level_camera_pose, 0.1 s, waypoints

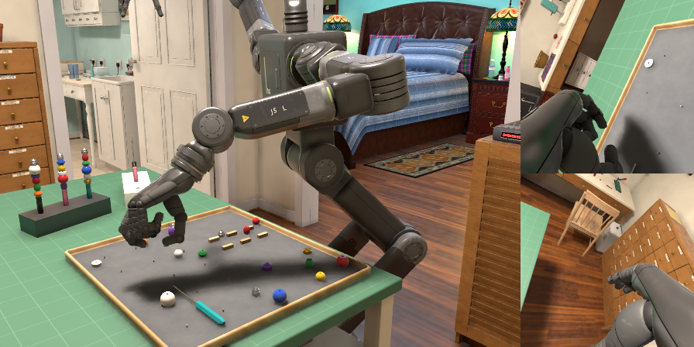R -380 -56 1678, 0 100 0, -97 0 -26, 96, tips 15 -12 123, 21 106 124, 4 106 125, -13 107 122, -28 104 102. L -179 350 760, 3 96 -27, 97 4 23, 13, tips 18 -27 107, 18 -67 108, 7 -44 74, -10 -41 66, -22 -39 59. Base. Camera 423, 0 28 96, 100 1 0
R405486669500600500403500474096t500500500i500500500m500500500r500500500l500500500 L455588440503596473597504523013t500500500i500500500m500500500r500500500l500500500 B500500500

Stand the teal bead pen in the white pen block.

R405486670500600500403500474096 L460590434507596475594502535013r500500499
